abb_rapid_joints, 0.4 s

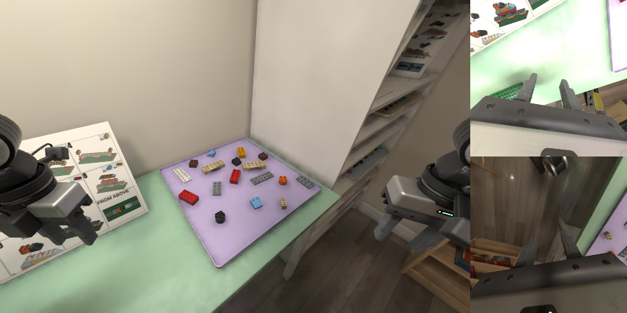R joints 94 82 -87 134 -85 95 -103, 300 -300 170, 0 0 -100, 41 91 0, 46. L joints 77 82 -69 135 94 -97 53, 300 299 170, 0 0 -100, 0 -100 0, 46. Torso joints 355. Base. Head 0 36. Camera 127 0 484, 81 0 -59, 1 -100 0
T_ROB_R: MoveAbsJ [93.8,82.4,-86.9,134.4,-84.7,94.6,-103.4], vmax, fine, tool0;
T_ROB_R: g_MoveTo 46.0;
T_ROB_L: MoveAbsJ [77.1,81.9,-69.2,134.5,94.4,-97.0,52.6], vmax, fine, tool0;
T_ROB_L: g_MoveTo 46.0;
Set_torso [355.4];
Set_base [0.0,0.0,0.0];
Set_head [0.3,36.3];

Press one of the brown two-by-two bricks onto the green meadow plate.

T_ROB_R: MoveAbsJ [93.7,82.1,-86.8,134.3,-84.8,94.6,-103.3], vmax, fine, tool0;
T_ROB_L: MoveAbsJ [77.1,82.3,-69.2,134.7,94.5,-96.9,52.4], vmax, fine, tool0;
Set_base [1.1,0.0,8.1];
